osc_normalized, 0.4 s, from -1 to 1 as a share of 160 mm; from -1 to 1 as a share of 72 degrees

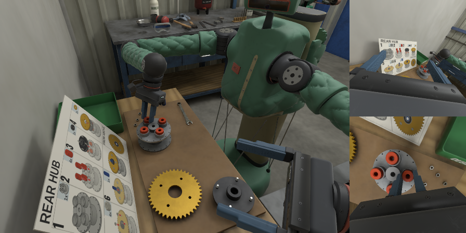R 694 70 103, 27 13 -95, 44 -90 0, 28. L 714 551 346, 59 -80 -7, -79 -60 12, 110. Camera 882 673 616, -35 -69 -63, -89 47 -1

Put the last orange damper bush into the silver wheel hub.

[0.005, 0.002, 0.002, 0.005, 0.004, 0.001, 0.21, 0.000, 0.000, 0.000, 0.000, 0.000, 0.000, -1.00]
